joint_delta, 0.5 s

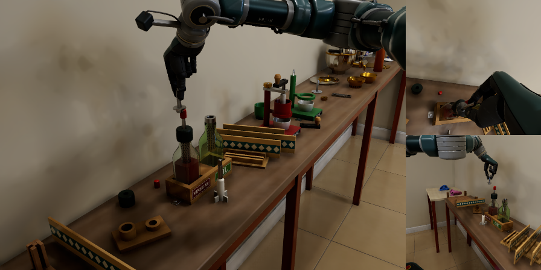R joints 51 84 -41 109 -127 93 -103, 472 -484 295, 0 1 -100, 51 -86 -1, 0, tips 15 35 125, 16 54 126, 7 45 65, -10 42 58, -22 41 52. Torso joints 711. Base. Camera 320 278 533, 12 -90 -41, -99 -11 -4

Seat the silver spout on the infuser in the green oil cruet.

R447658443409603278403500t501509498i501491497m500500500r500500500l501499501 B500500500
